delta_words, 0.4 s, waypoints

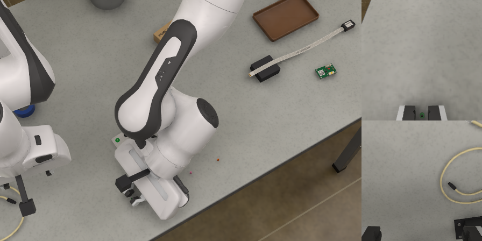R -296 1094 402, 4 100 -2, -95 3 -32, 80. L -85 1227 407, -58 69 -43, -59 0 80, 12. Camera 1248, 2 90 44, 100 -2 0

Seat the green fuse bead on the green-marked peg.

R right 0 L left 1 down 4 tipaway 0 close 3
